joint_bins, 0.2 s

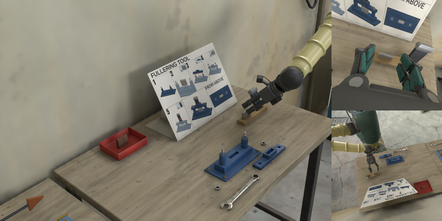R joints 137 42 47 131 -115 -69 -74, 692 -184 96, 66 -17 -73, -26 -97 0, 68. Torso joints 455. Base. Camera 223 1330 988, 44 -74 -50, -87 -48 -5

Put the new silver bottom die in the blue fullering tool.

123 127 125 124 122 132 129 154 128 128 128 128
